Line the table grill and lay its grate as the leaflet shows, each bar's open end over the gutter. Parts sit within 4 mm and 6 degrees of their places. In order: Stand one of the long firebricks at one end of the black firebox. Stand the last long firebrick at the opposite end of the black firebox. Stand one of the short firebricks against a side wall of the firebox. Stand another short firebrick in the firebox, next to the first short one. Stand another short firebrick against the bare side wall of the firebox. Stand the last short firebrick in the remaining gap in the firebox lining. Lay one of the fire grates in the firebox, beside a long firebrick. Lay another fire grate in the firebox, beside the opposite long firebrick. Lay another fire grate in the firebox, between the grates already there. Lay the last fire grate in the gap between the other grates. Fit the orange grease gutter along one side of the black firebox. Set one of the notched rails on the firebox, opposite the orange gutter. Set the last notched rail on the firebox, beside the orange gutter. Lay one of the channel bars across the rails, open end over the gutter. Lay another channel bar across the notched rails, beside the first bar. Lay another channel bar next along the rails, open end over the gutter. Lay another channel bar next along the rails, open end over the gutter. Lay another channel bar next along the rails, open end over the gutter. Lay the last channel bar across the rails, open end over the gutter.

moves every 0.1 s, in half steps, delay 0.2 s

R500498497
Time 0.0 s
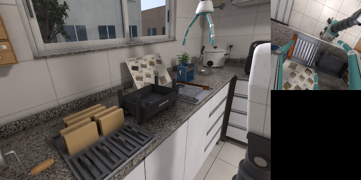C520 R593509461500600500419500441175t500404700i583548700m417548700e677452437

hold
R503498500
R507498501501500501500
R513500506502500504500e522510496
R522500511500498506500e532512491
R529502518500498508500e539514486
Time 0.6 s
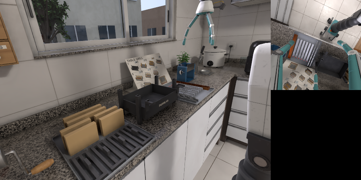C520 R593510462499600500419500441175t500404700i583548700m417548700e678452438

R535502523502496510500e547518486
R540506527502496513500e556524483
R547508528501496514500e560528481
R551514532501494517500e567536479
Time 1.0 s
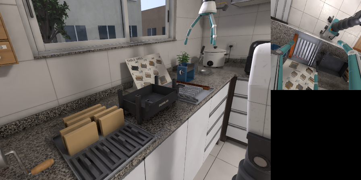C520 R597510465495600500420496440175t500404700i583548700m417548700e683454436

R557518535502492518500e571542477
R559524536503490521500e575550476
R560528535503488521500e577556477
R556536534503486524500e575564479
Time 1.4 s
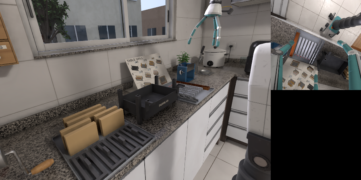C520 R605513471486599501423489437175t500404700i583548700m417548700e692458432

R553544531501484525500e575574481
R546552530504482528500e573584484
R537560528503478530500e570590487
R525566523505474531500e565598493
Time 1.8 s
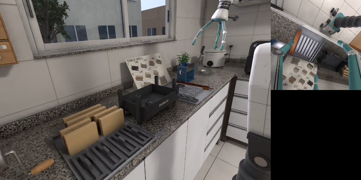C520 R614519477471596500431479431175t500404700i583548700m417548700e706470428

R512572519506470532500e557604500
R497576513509466532500e547610507
R479580508510464533500e536610513
R462580501513460533500e527614521
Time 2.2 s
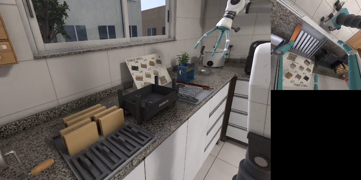C520 R616528480457590497444471422175t500404700i583548700m417548700e713480427

R443580495513458533500e513610530
R425574485513454536500e501608538
R405566466511450539500e490604545
R383546444503446545500e476596554
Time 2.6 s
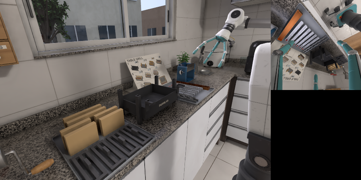C520 R610540481443582492467468411175t500404700i583548700m417548700e718497430

R366522419490444550500e457590566
R363502405484440548500e444586578
R374498410488440535500e424574588
R394500427502440518500e408556592
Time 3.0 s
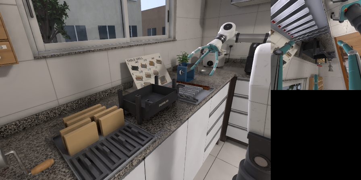C520 R592547471430566474501465406175t500404700i583548700m417548700e715513438

R412510446518442500500e396534592
R423514461530442487500e381514595
R432516477538448478500e376496588
R438512488542452473500e377478578
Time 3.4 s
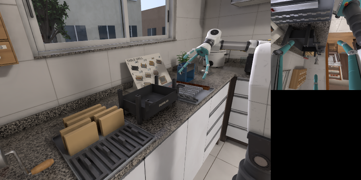C520 R575548459438562452537469413175t500404700i583548700m417548700e697524456

R445504496544456472500e378464568
R449496503545460470500e379452558
R454490510546466469500e387442546
R458482514546470469500e393436536
